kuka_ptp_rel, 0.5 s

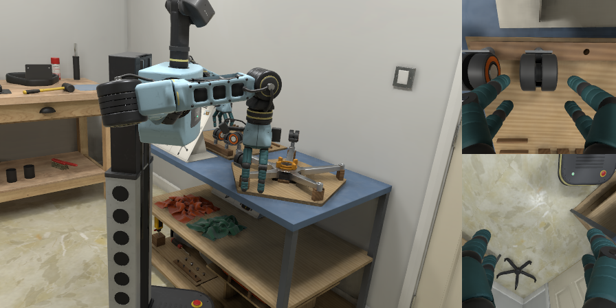R joints 56 104 -41 125 106 -98 -64, 323 -400 1060, 0 0 -100, 0 100 0, 112, tips 19 -66 131, 19 66 131, -19 66 131, -19 -66 131. L joints 74 118 -99 75 -77 70 87, 144 721 893, -1 1 -100, -69 72 1, 68, tips 18 42 131, 19 -42 131, -19 -42 131, -19 42 131. Torso joints 696. Base. Camera 317 -1283 1398, -6 95 -31, 99 8 7

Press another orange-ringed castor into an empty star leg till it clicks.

L: PTP_REL {A1 0.05, A2 0.30, A3 -5.51, A4 1.81, A5 1.11, A6 -5.53, A7 0.23}
L: GRIP(68.2)
